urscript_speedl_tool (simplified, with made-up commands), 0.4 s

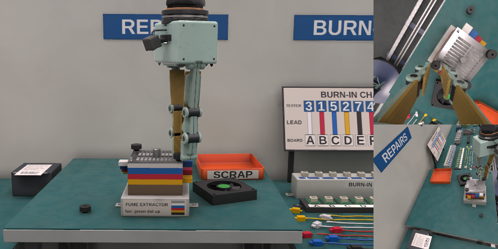R -3 196 900, 0 100 -1, -44 1 90, 28. Base. Camera 334, 0 17 99, 100 0 0

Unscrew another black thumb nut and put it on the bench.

speedl(in_tool([0.027, -0.013, 0.000, 0.00, 0.00, 0.00]), a=5)
rq_move(215)
set_base([0.000, 0.000, -0.002])
